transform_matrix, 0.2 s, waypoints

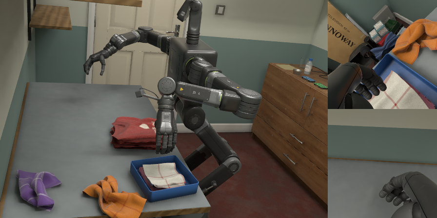R 465 -197 169, 10 56 -82, 98 -17 1, 60, tips 15 9 125, 21 84 126, 4 85 125, -12 85 122, -28 87 109. L 264 530 139, -1 -12 -99, -10 -99 12, 49, tips 14 -15 124, 21 -79 125, 4 -79 125, -13 -79 122, -28 -81 109. Base. Camera 586 1617 784, -26 -88 -40, -96 23 13
right matrix: 0.139 0.985 0.104 0.465 0.807 -0.173 0.565 -0.197 0.574 0.006 -0.819 0.169; gripper: 0.060; thumb: 0.015 0.009 0.125; index: 0.021 0.084 0.126; middle: 0.004 0.085 0.125; ring: -0.012 0.085 0.122; little: -0.028 0.087 0.109
left matrix: 0.995 -0.100 -0.008 0.264 -0.100 -0.988 -0.121 0.530 0.004 0.121 -0.993 0.139; gripper: 0.049; thumb: 0.014 -0.015 0.124; index: 0.021 -0.079 0.125; middle: 0.004 -0.079 0.125; ring: -0.013 -0.079 0.122; little: -0.028 -0.081 0.109
base: 0.000 0.000 0.000

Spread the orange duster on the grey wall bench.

right middle: 0.004 0.085 0.126; ring: -0.013 0.085 0.122; little: -0.027 0.087 0.109
left matrix: 0.971 -0.238 -0.013 0.276 -0.238 -0.967 -0.090 0.532 0.009 0.091 -0.996 0.147; gripper: 0.050; thumb: 0.015 -0.014 0.124; little: -0.028 -0.082 0.109
